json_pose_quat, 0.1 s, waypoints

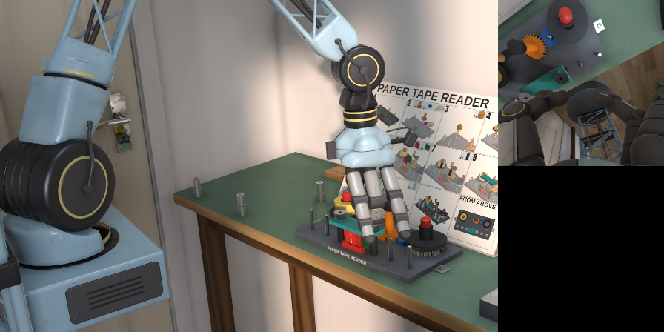R 589 -55 106, -2 -6 -100, -38 -92 6, 37, tips 0 -33 158, 30 125 157, 0 27 160, -30 125 157. Base. Camera -125 -1006 621, 43 85 -32, 87 -48 -9
{"arm": {"position": [0.589, -0.055, 0.106], "rotation": [0.032, 0.980, -0.195, -0.004], "gripper": 0.037, "thumb": [0.000, -0.033, 0.158], "index": [0.030, 0.125, 0.157], "middle": [0.000, 0.027, 0.160], "ring": [-0.030, 0.125, 0.157]}, "base": [0.000, 0.000, 0.000]}

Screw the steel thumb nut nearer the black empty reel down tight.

{"arm": {"position": [0.597, -0.050, 0.102], "rotation": [0.023, 0.981, -0.190, -0.001], "gripper": 0.034, "thumb": [0.000, -0.029, 0.158], "index": [0.030, 0.124, 0.156]}}
